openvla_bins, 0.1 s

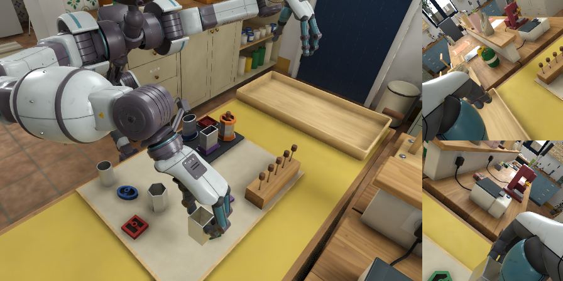R -17 156 585, -4 77 64, 80 40 -44, 34, tips 22 30 153, 29 85 154, 6 84 154. L 275 -334 966, -4 76 64, -62 -52 58, 119, tips 21 14 152, 30 -130 154, 6 -130 154. Camera 651, 4 -76 -64

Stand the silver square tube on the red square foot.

128 113 137 128 119 120 42 128 128 128 128 128 128 128 128 128 128 128 128 128 128 128 255 128 128 128 128 128 128 128 128 128
